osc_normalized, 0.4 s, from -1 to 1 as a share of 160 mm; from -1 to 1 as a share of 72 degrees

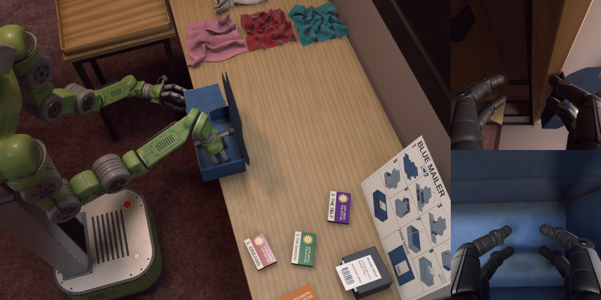R 603 -49 783, 26 0 -97, -1 -100 0, 40, tips 18 -28 147, 18 28 147, -18 28 147, -18 -28 147. L 524 293 696, 84 -54 -3, -1 -7 100, 66, tips 18 41 147, 18 -41 146, -18 -41 146, -18 41 147. Base. Camera 529 -974 2398, 5 50 -86, 97 -24 -9

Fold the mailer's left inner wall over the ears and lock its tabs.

[0.000, 0.000, 0.000, 0.000, 0.000, 0.000, 0.36, 0.000, 0.000, 0.000, 0.000, 0.000, 0.000, 0.000, 0.000, 0.000, 0.000, 0.000, 0.000, 0.078, -0.070, 0.330, 0.000, 0.003, -0.009, -0.05, 0.000, 0.000, 0.000, 0.000, 0.000, 0.000, 0.000, 0.000, 0.000, 0.000, 0.000, 0.000, 0.000, 0.000, 0.000]
